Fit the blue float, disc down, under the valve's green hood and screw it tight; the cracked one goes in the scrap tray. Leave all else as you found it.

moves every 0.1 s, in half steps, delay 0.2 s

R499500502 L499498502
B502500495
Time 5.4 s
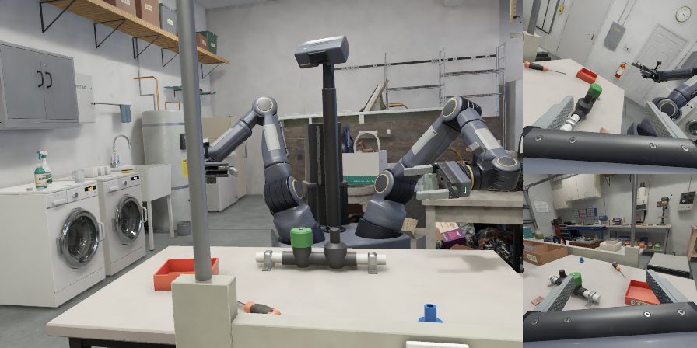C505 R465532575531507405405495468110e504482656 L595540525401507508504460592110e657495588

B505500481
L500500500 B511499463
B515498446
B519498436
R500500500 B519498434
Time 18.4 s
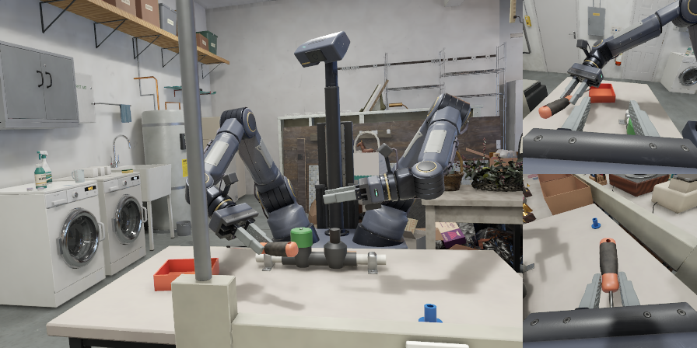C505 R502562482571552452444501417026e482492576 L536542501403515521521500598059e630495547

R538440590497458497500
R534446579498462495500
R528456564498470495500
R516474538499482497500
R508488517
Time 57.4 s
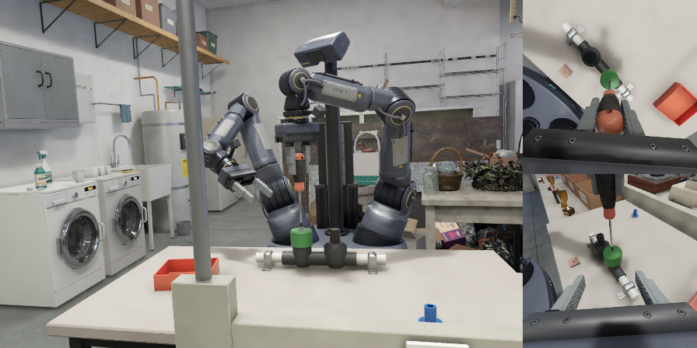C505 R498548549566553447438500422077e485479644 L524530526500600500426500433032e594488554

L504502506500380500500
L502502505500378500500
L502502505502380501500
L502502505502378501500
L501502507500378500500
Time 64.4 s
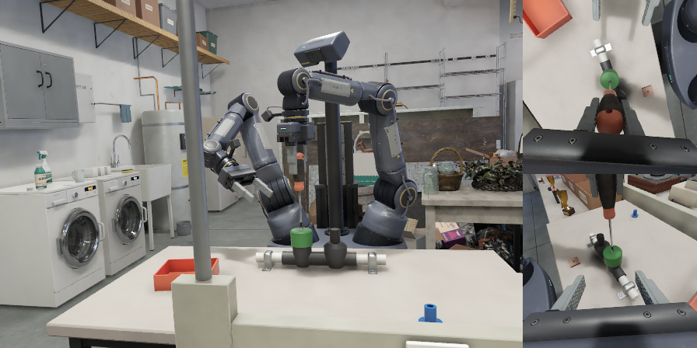C505 R498548549566553447438500422077e485479644 L523529527500600500560500580032e587481570

L501496503500506500500
L501490503500520500500
L504490502501554503500
L505494503501584503500
L507498503500602500500
L505498503500608500500
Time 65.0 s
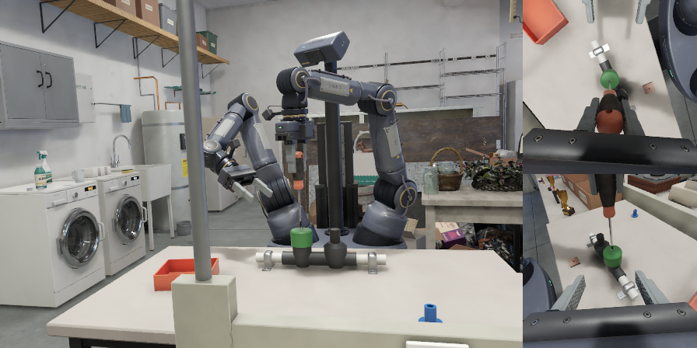C505 R498548549566553447438500422077e485479644 L523528527499600500578500562032e589481569

L505498503500608500500
L506498501500608500500
L505498503500606500500
L506498501500608500500
L504498500500610500500
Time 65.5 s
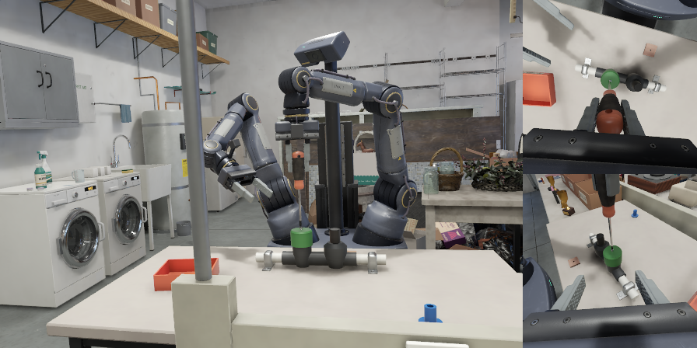C505 R498548549566553447438500422077e485479644 L523528527500600501597500474032e591482565

L504498500500608500500e508512477
L503498499500608500500
L503498497500606500500
L503498499499608502500
L503500499499608502500
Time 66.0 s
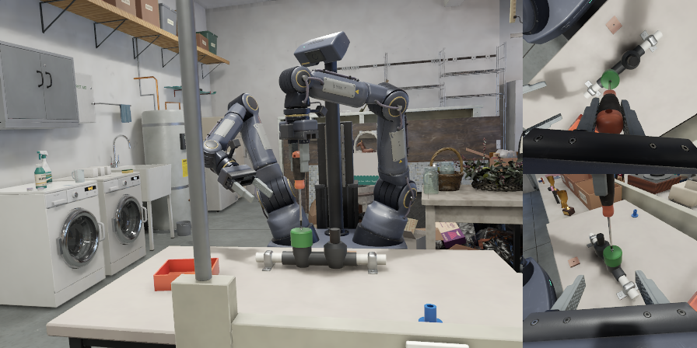C505 R498548549566553447438500422077e485480645 L524528527501600501535501406032e593485560

L503498499500608500500
L501500498500602500500
L500504500500572500500
L502510501
L503506503500470500500
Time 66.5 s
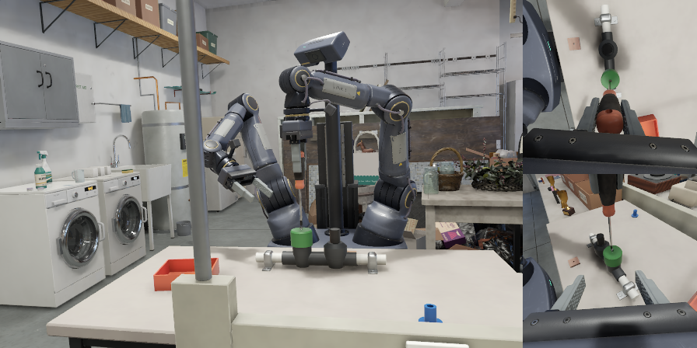C505 R498548549566553447438500422077e485480645 L524528526500600500447501415032e594487556

L505502504500416500500
L504502506500386500500
L502502505500380500500
L502502505502380501500
L502502505502380501500
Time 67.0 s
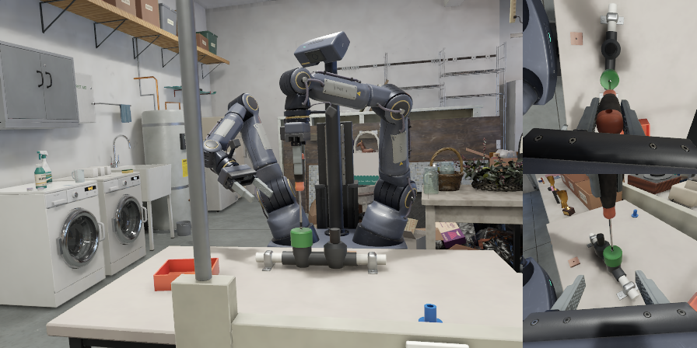C505 R498548549566553447438500422077e485480645 L524529526500600500494500400032e594485559

L499502506500380500500
L499502506500380500500
L498502504502380501500
L498502504502378501500e494496513
L498502504502378501500
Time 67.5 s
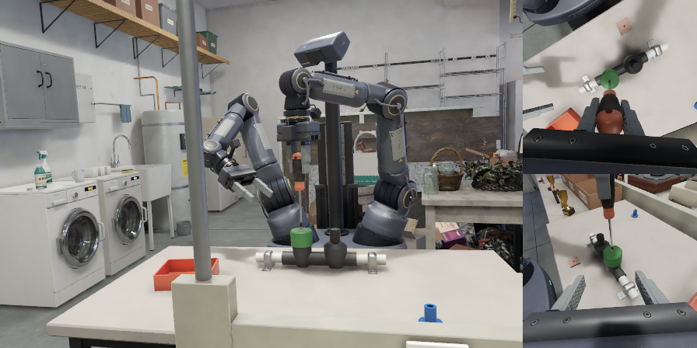C505 R498548549566553447438500422077e485480644 L524529527500600500583500444032e592483564

L498502504500380500500
L498502504500380500500
L497502501500378500500
L499502502500382500500
L500502500499386502500
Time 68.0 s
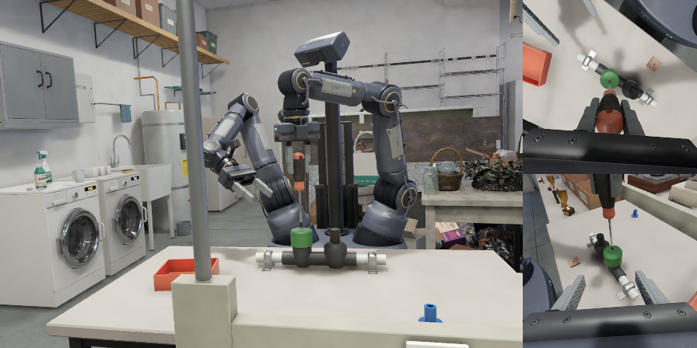C505 R498548549566553447438500422077e485479644 L523529527500600500590500544032e589481568

L500502500499426502500
L502502501500468500500
hold
hold
L501496503500508500500
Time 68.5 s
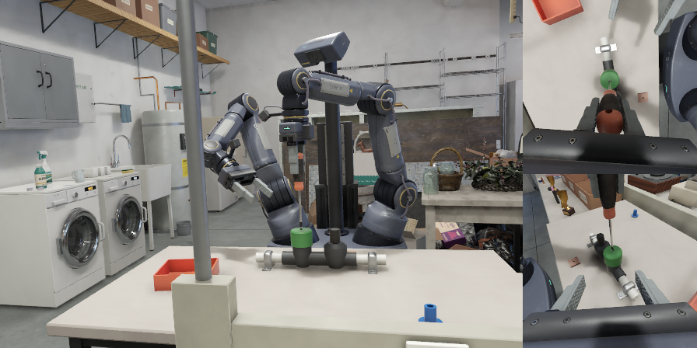C505 R498548549566553447438500422077e485479644 L522529527500600500545500589032e587481571

L501490503500522500500
L503490503500554500500
L505494503502586501500
L507498503500602500500
L505498503500608500500
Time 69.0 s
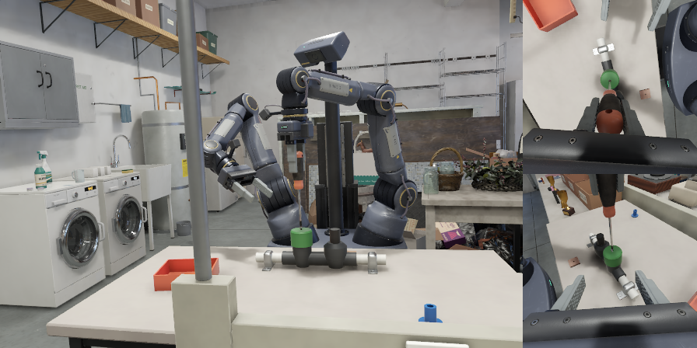C505 R498548549566553447438500422077e485479644 L522528527500600500566500575032e588481569

L505498503500608500500
L505498503502606501500
L506498501500606500500
L506498501500608500500
L506498501500608500500
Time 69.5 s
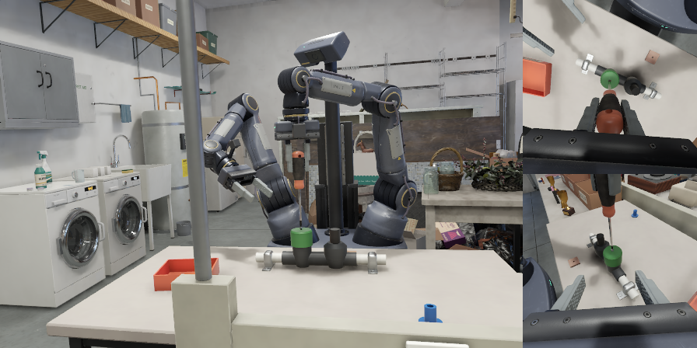C505 R498548549566553447438500422077e485479645 L523528528500600501600500491032e591482565

L504498500500608500500
L504498500500606500500
L503498499500610500500
L503498497500608500500
L503498499500606500500
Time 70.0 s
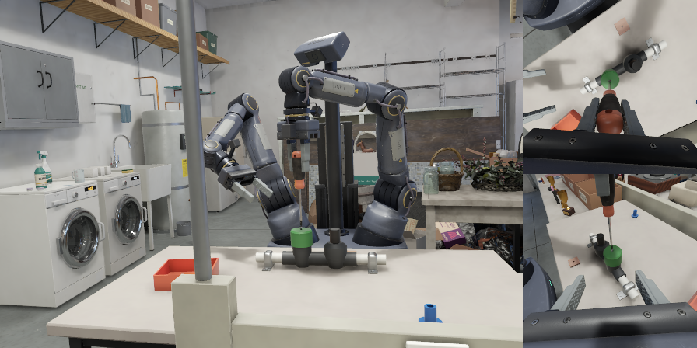C505 R498548549566553447438500422077e485479645 L524528527500600500550500413032e593484561

L503498499500606500500e507514475
L500500500500602500500
L501506498500574500500
L502510501
L503508503500470500500
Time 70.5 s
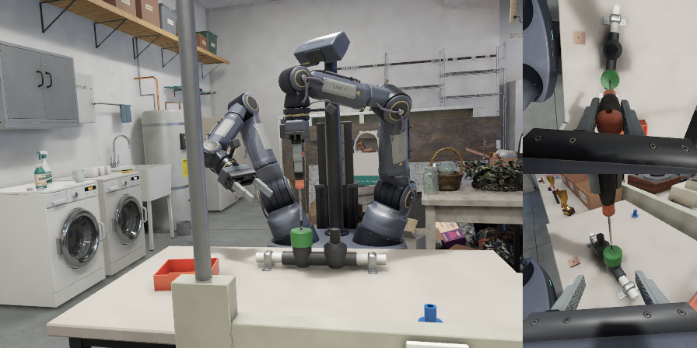C505 R498548549566553447438500422077e485480645 L524528526501600500462500407032e594487556

L505502504500416500500
L504502506500384500500
L502502505500378500500
L502502505502378501500
L502502505502380501500
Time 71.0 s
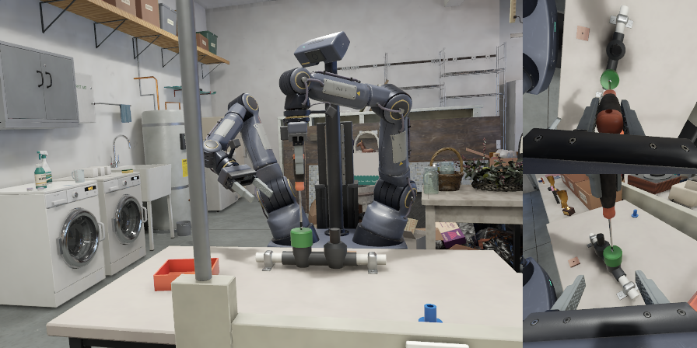C505 R498548549566553447438500422077e485479645 L524529527500600500511500401032e593485559

L499502506500378500500
L499502506500378500500
L498502504500376500500
L498502504500378500500
L498502504500376500500
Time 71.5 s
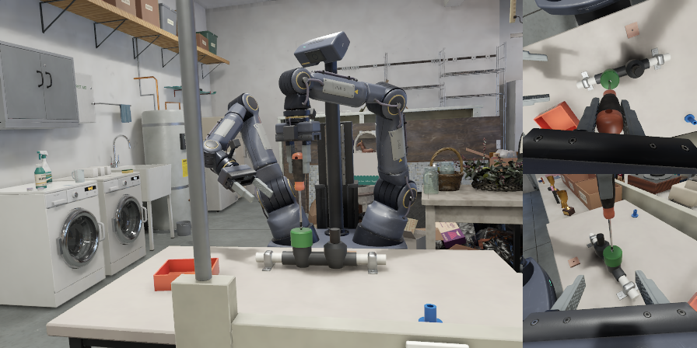C505 R498548549566553447438500422077e485479644 L523529527500600500591500459032e591483565

L499502502499378502500
L499502502499380502500
L500500500500380500500
L498500499500380500500
L500500500500388500500
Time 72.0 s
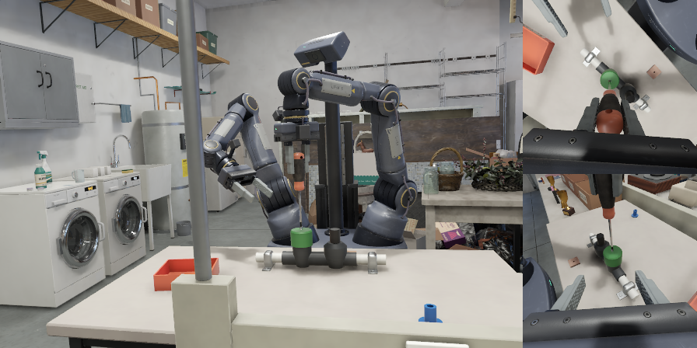C505 R498548549566553447438500422077e485480644 L523529527500600500581500559032e588481570

L500500500499428502500
L502500501499470502500
hold
hold
R518510489501504503500 L504476502
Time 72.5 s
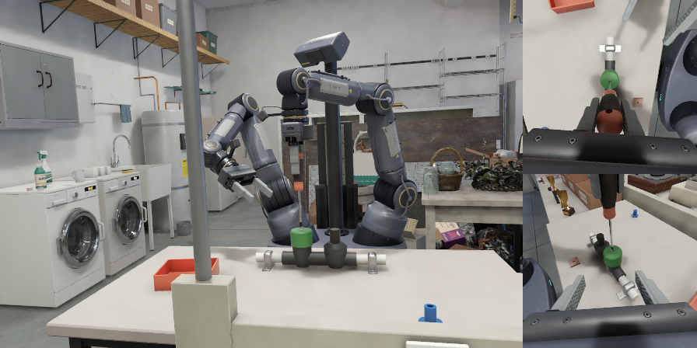C505 R498548549566553447438500422077e485480644 L522529527500600500529500596032e586481572

R535524472503508503500 L511454501497502501500
R556538455506510507500 L531452494491502500500
R564546446507512508500 L556470488484502497500
R567548445507514508500 L585488482478504496500
R567548445506514507500 L605498478471506496500
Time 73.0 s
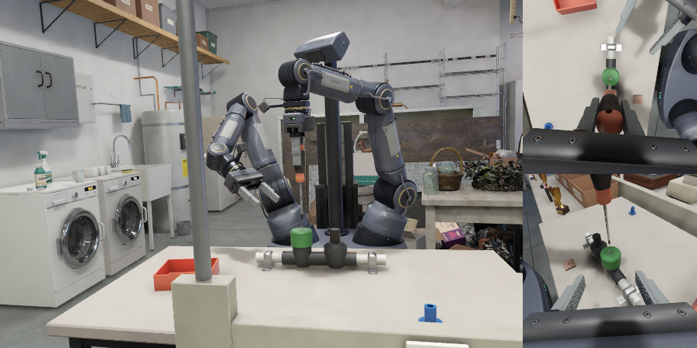C505 R506553542562557445434500425077e483479638 L526522526500600496530504595032e590479574

R556540455506512507500 L612504477469506497500
R542530466504508506500 L612504477469506497500
R524516482 L612502477469506497500
R511506494 L613502475467504496500
R502500501500502500500 L610502476467504496500
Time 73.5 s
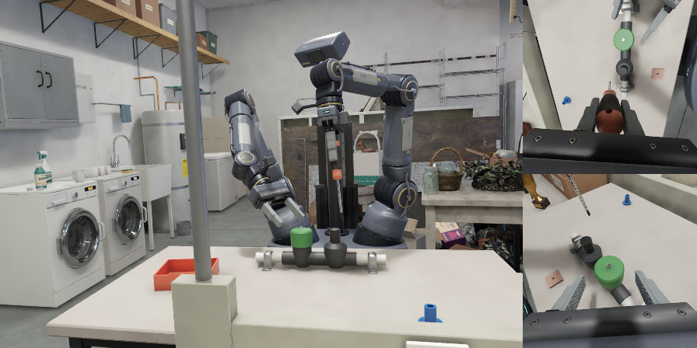C505 R519564531553563443427500432077e482477624 L552523520502596471535527590032e616474586

L610502476467506496500
L613502475469506495500
L612502477469504495500
L612502477469504497500
L607500479469506497500
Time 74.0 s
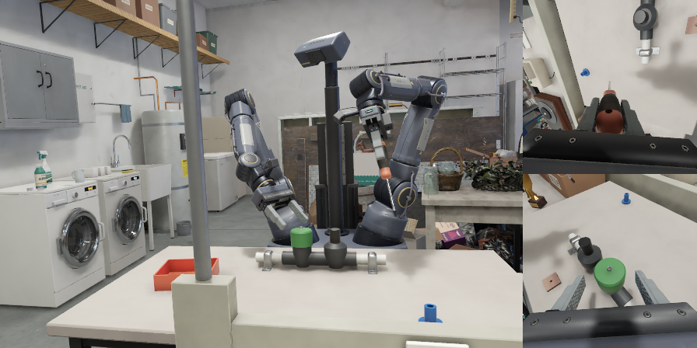C505 R520564530552563443426500432077e482477624 L580524513503583445540550577032e641479597

L594500482473504496500
L572500487478504496500
L543500493
L516498499
hold
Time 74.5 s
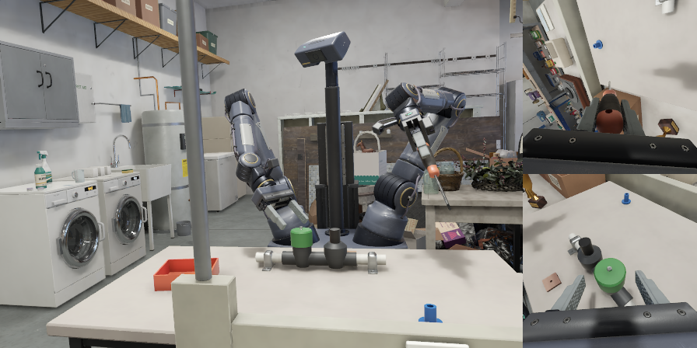C505 R520564530552563443426500433077e482477624 L604525508503568427545565561032e657488607

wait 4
R500498500
hold
hold
R499500502
L499498502498500499500
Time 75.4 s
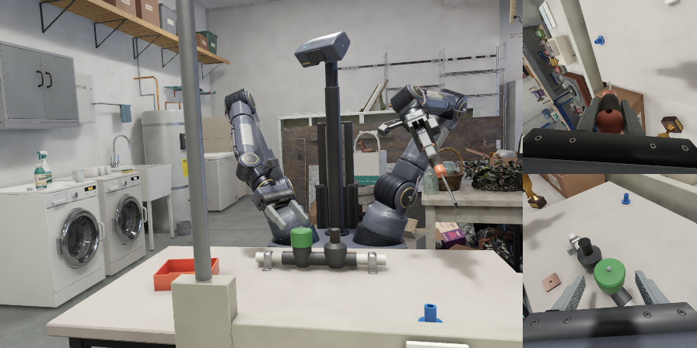C505 R520564530552563443426500432077e482477624 L604524508503568426545565561032e657488607

R503508497
R514524489
R520536481
R521538479
R520532481
R519526482
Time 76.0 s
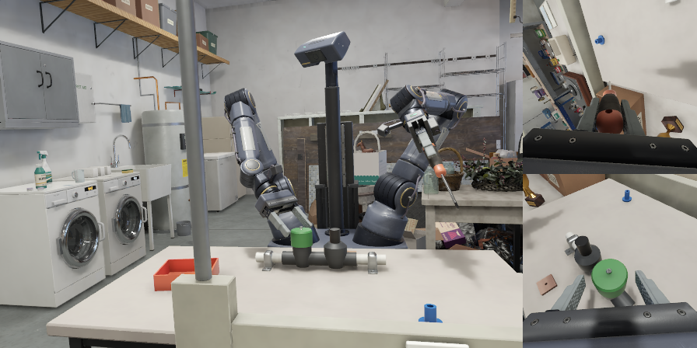C505 R523570526552563443426500433077e483477614 L604524508503567426545565561032e657488607

R512516488
R507506494
R502500501
hold
R499498502500500500476
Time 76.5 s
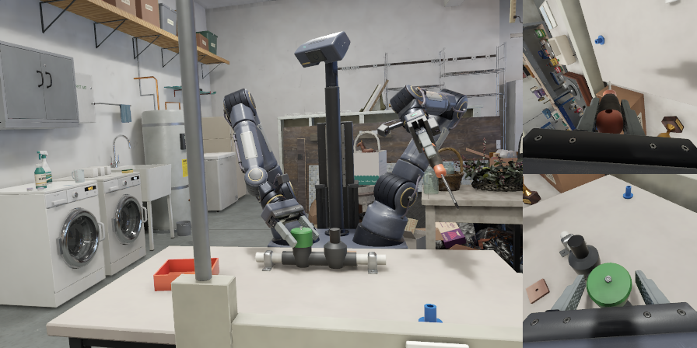C505 R526574523552563443426500433077e483478607 L604524508503567426545565561032e657488607

hold
hold
hold
hold
hold
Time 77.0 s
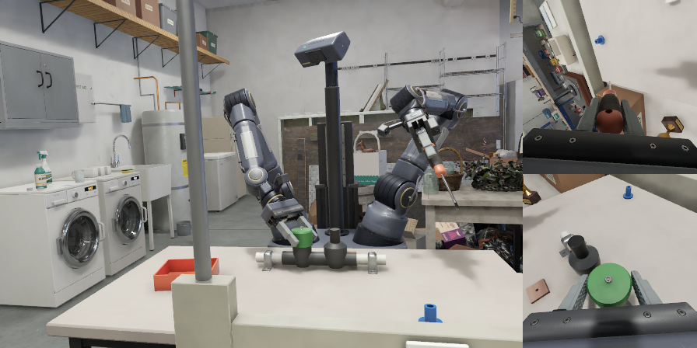C505 R526574523552563443426500433057e483478607 L604524508503567426545565561032e657488607

hold
R499500502498500499493
R499500502498500499504
hold
hold
hold
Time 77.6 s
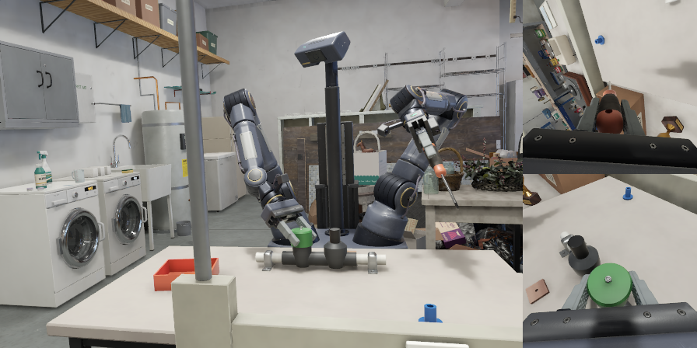C505 R526574523553562442426500433057e483479607 L604524508503567426545565561032e657488607

hold
R501472503
R499444502
R498426499
R495432491
R488462473
R481496454
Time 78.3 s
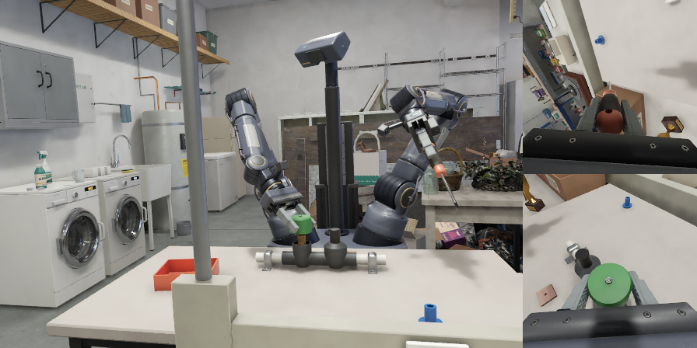C505 R525562523552563442426499432057e484477617 L604524508503567426545565561032e657488607

R471532434
R465552418500502500500
R460562409
R463562413500504500500e498538394
R462564419e496544399
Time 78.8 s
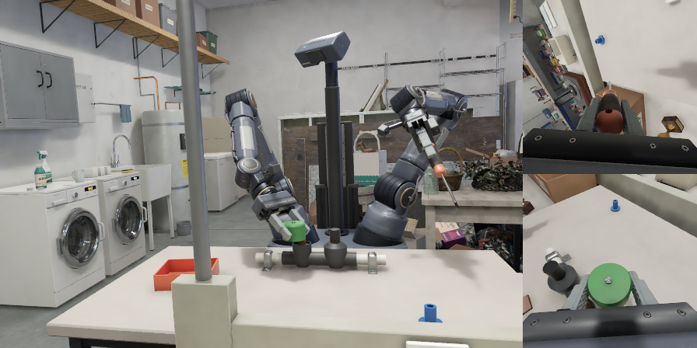C505 R518569505552563443426500433057e484481598 L604524508503567426545565561032e657488607

R469562433
R479558455
R490552478
R498542495
R498536499498502499520
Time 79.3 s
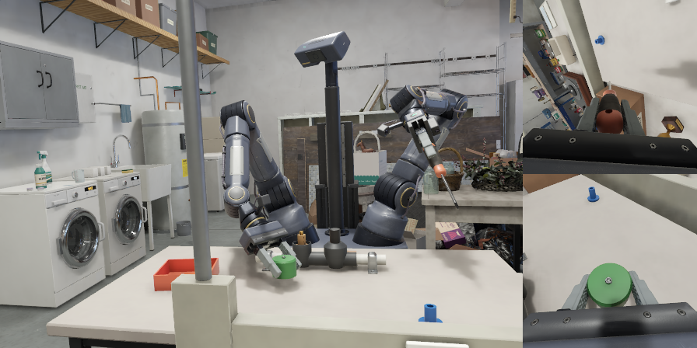C505 R512585490552563442425500434057e482491578 L604524508503567426545565561032e657488607

R501522503
hold
hold
hold
R499498502
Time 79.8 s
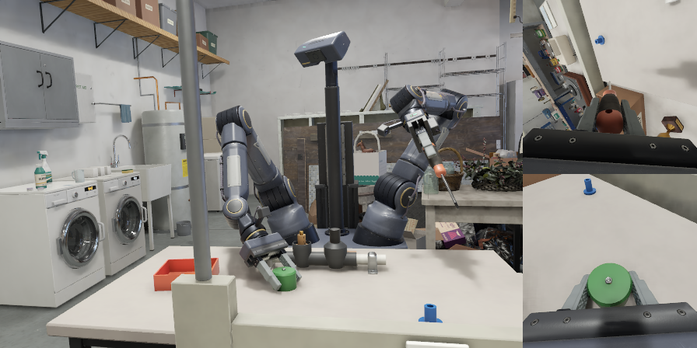C505 R512590490551562441425500434070e479494575 L604524508503567426545565561032e657488607

hold
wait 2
R493476510
R487452518
R484432526
R486430531502498501471
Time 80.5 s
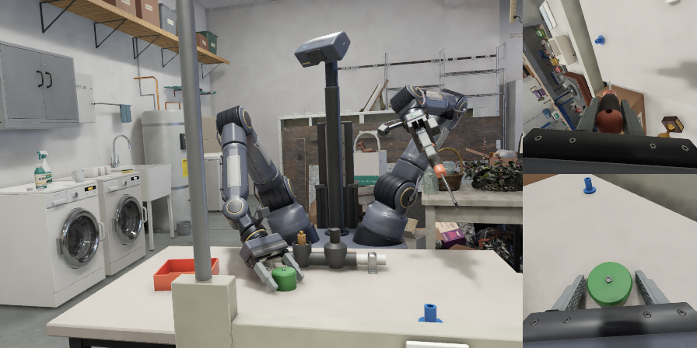C505 R511588491551562441424500434077e480491579 L604524508503567426545565561032e657488607

R493430545
R505434562501500503500
R519438579501500503500
R530448589
R537458596504498502500
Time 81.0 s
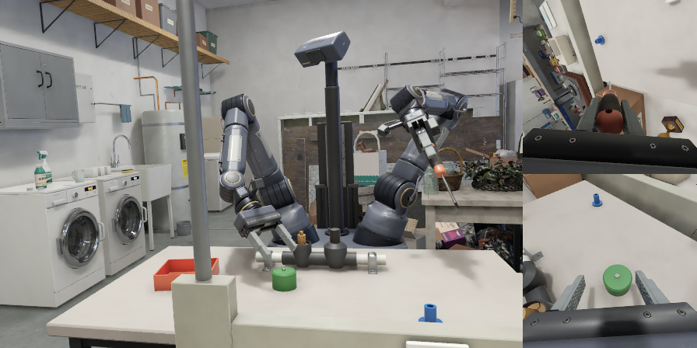C505 R510569504550564442425500434063e483481598 L604524508503567426545565561032e657488607

R544472595505496503500
R543492579505496504500
R542512561
R532528535502498501500
R524536511
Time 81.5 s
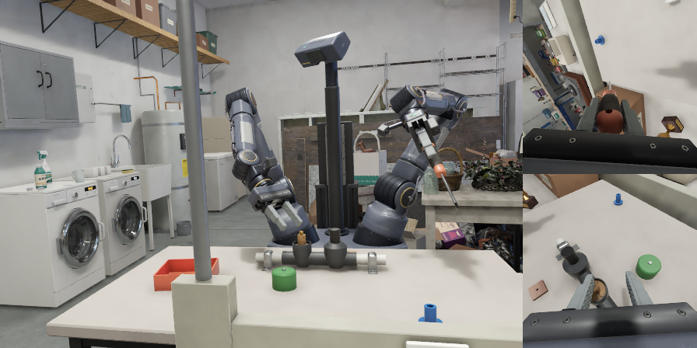C505 R519564524550566444426499433048e484477619 L604524508503567426545565561032e657488607

R516538494
R513536491
R505522494
hold
hold
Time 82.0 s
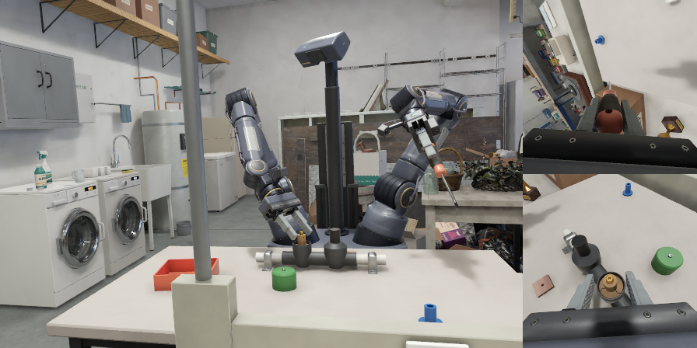C505 R524572525550567445426500432048e484478611 L604524508503567426545565561032e657488607

R501498503500500500470
hold
hold
hold
hold
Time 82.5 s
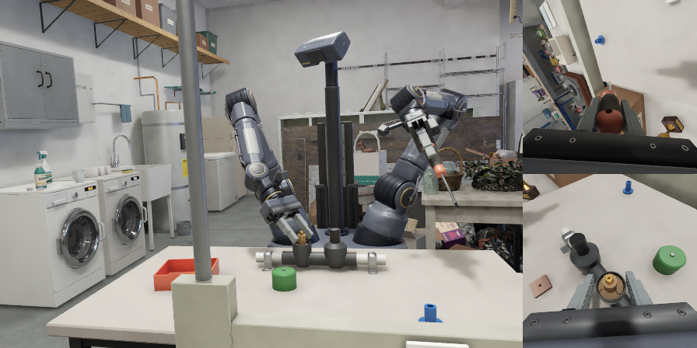C505 R524573525550567445426500432037e484478611 L604524508503567426545565561032e657488607

hold
hold
hold
R499472502500500500496
R499446502
R497426501
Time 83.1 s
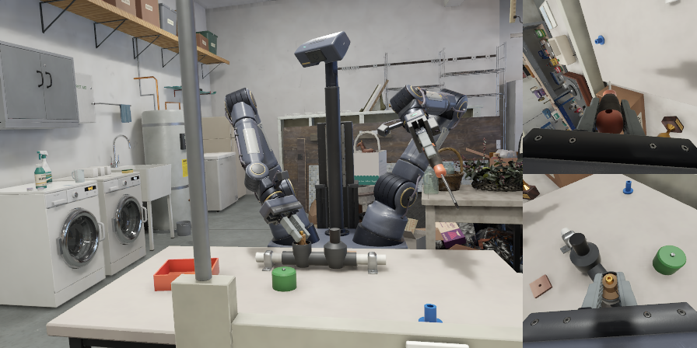C505 R524572525550567445426500432021e484477612 L604524508503567426545565561032e657488607

R494426499500502500500
R472440494500510500500
R449460487500520500500
R427484482500530500500
R411502479500536500500
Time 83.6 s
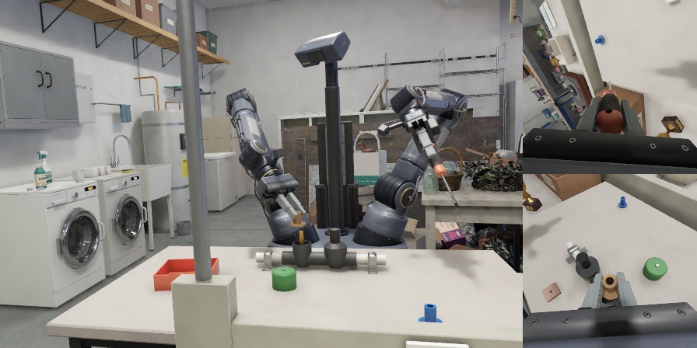C505 R519556524547567442422500437021e483477624 L604524508503567426545565561032e657488607

R404512478500538500500
R403512477500540500500
R406512479499540502500
R408514480499538502500
R410516481500538500500
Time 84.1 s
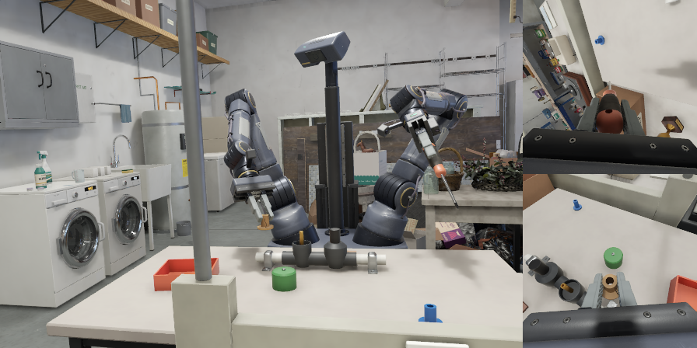C505 R493558517523567429405500470021e483477625 L604524508503567426545565561032e657488607

R413516484500540500500
R414514485499540502500
R416514486499540502500
R420514487500538500500
R422514488500538500500
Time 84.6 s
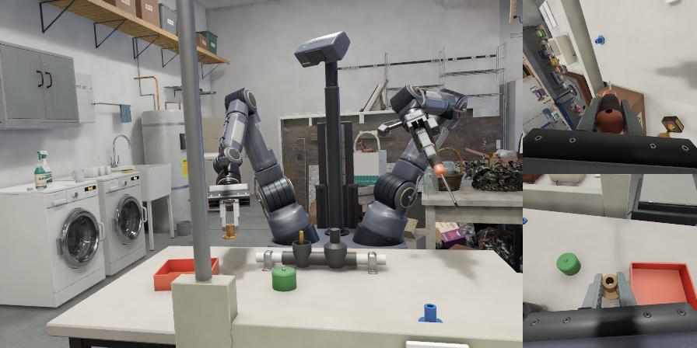C505 R473562513500567426400500500021e484477619 L604524508503567426545565561032e657488607

R422514488500538500500
R424516489499538502500
R426516493499536502500
R439512494500532500500
R461506498500520500500
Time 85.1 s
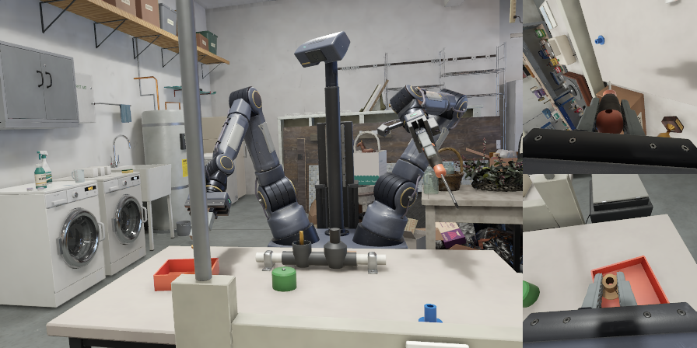C505 R454566510476567430405500532021e489477607 L604524508503567426545565561032e657488607

hold
R497498503
hold
R499504502
R500528504
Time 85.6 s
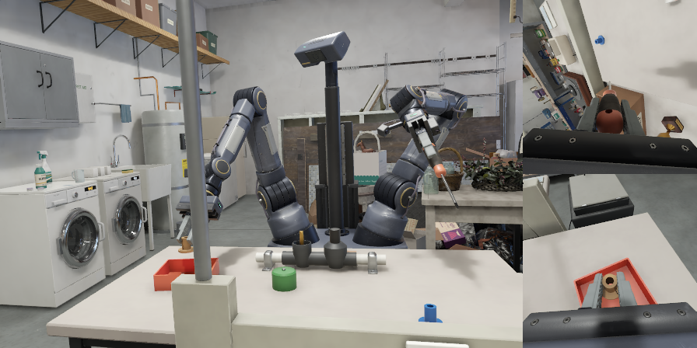C505 R448567509470567432409500541021e492477603 L604524508503567426545565561032e657488607

R497554505
R497570505
R498572504
R501558503498500499500
R501542503498500499516
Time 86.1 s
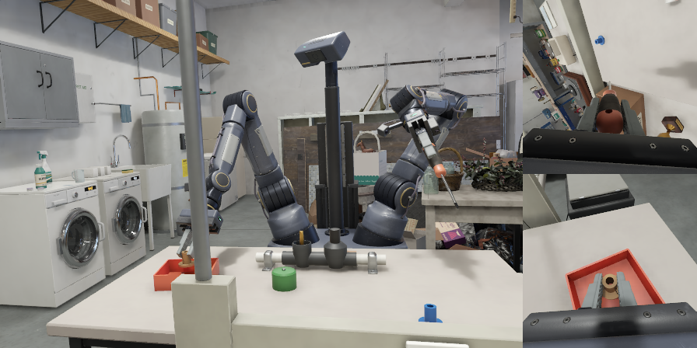C505 R448580509469567432409500541021e481482599 L604524508503567426545565561032e657488607

R501520503
hold
hold
hold
hold
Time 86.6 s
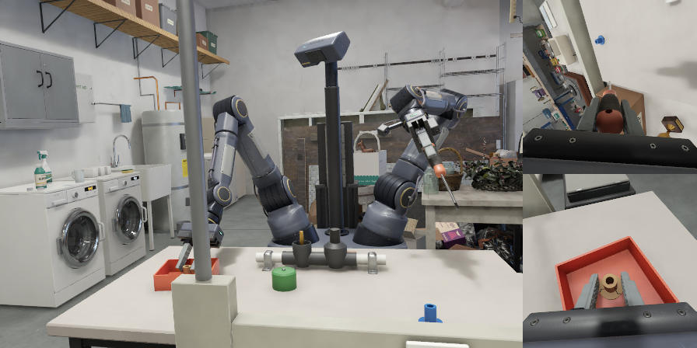C505 R448586509470567432409500541037e476484596 L604524508503567426545565561032e657488607

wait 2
R502472505
R505444509
R508426510
R511430509500500500511
R526440496500498500500
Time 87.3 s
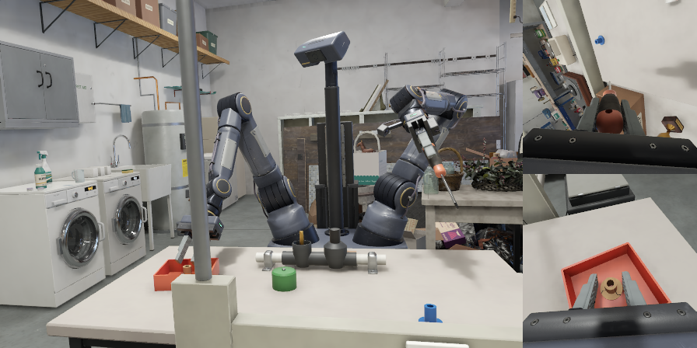C505 R449577511470567432409500541037e482480602 L604524508503567426545565561032e657488607

R549454480500492500500
R573474461497488501500
R592490448496484500500
R602502441496482500500
R605502438496482500500
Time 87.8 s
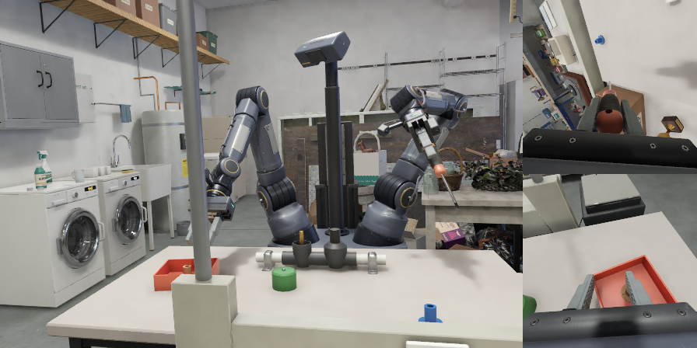C505 R463567504475566429406501534048e495477601 L604524508503567426545565561032e657488607

R606502441496482500500
R606502443496482500500
R607500439496480500500
R605502440496480500500
R606500441496482500500
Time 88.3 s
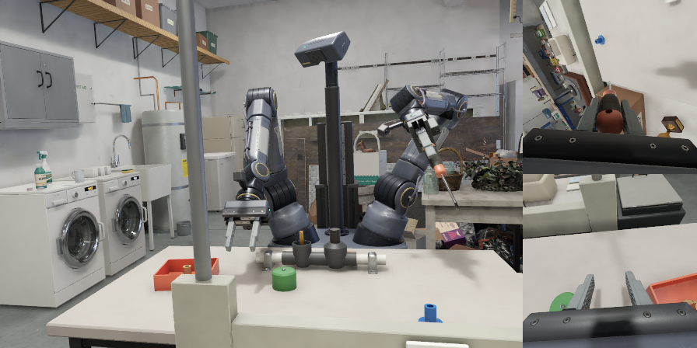C505 R489569488487563424402501518048e503479591 L604524508503567426545565561032e657488607

R606502441496482500500
R606500441496482500500
R606502441496480500500
R608500442496480500500
R604502442496482500500
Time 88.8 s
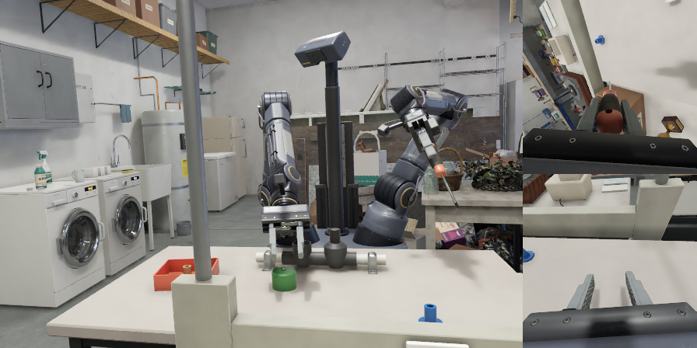C505 R517569473499561420400501502048e515484580 L604524508503567426545565561032e657488607

R606502441494482499500
R605502440494482499500
R602500441496482500500
R604500442496480500500
R606500443496480500500e547554460
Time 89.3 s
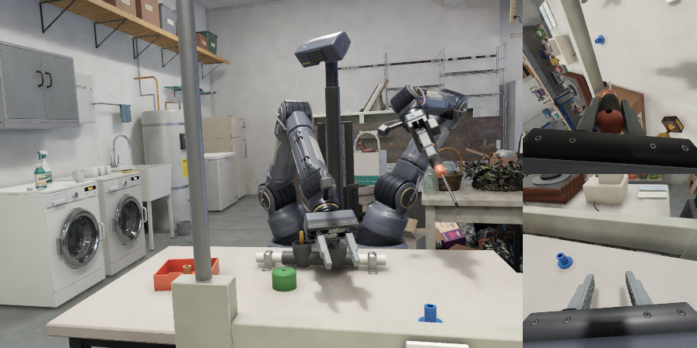C505 R544571457512558419401501486048e529493570 L604524508503567426545565561032e657488607

R601500443496482500500
R592500448496484498500
R583500454496486498500
R554500468496490498500
R526498486
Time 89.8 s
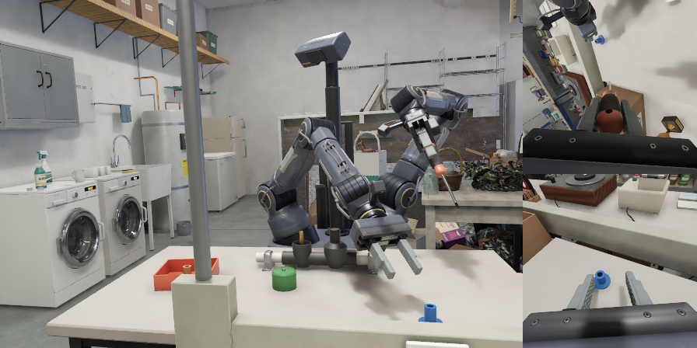C505 R569571443524555420404500471048e542508561 L605524508503567426545565561032e657488607

L498498504
hold
hold
hold
R497498503
hold
